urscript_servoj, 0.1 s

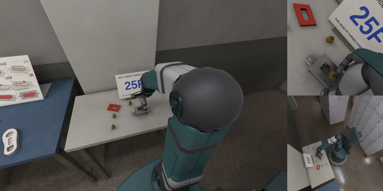R joints 14 -2 129 37 -6, 417 -77 872, -35 2 -93, 92 -14 -35, 20, tips 18 24 126, 16 75 109, 6 44 75. Torso joints 467. Base. Head -27 44. Camera 13 136 1423, 64 -33 -69, -45 -89 0
servoj([0.2445, -0.0287, 2.2447, 0.6401, -0.1045])
rq_move(202)
set_thumb([0.018, 0.024, 0.126])
set_index([0.016, 0.075, 0.109])
set_middle([0.006, 0.044, 0.075])
set_torso([0.467])
set_base([0.000, 0.000, 0.0000])
set_head([-0.4712, 0.7684])

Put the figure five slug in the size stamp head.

servoj([0.2454, -0.0304, 2.1998, 0.7037, -0.0959])
rq_move(191)
set_thumb([0.017, 0.017, 0.113])
set_index([0.017, 0.070, 0.108])
set_base([0.000, 0.000, 0.0002])
